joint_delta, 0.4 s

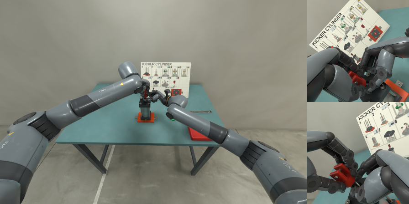R joints 41 37 -52 93 48 -19 90, 663 48 186, 1 94 -33, 100 -4 -9, 1, tips 16 33 123, 24 57 125, 6 44 66, -13 40 58. L joints 60 44 -54 99 50 -71 42, 658 54 220, 1 1 -100, -93 36 0, 16, tips 17 -32 123, 25 -64 124, 6 -65 125, -14 -60 121. Torso joints 672. Base. Head 0 42. Camera 134 0 633, 74 0 -67, 0 -100 0

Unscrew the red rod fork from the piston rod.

R499500500498499504497499t505536483i497466478m500501497r500501499 L498497498498495500505485t503476491i499513496m500510496r500501500 B500500500 E500500
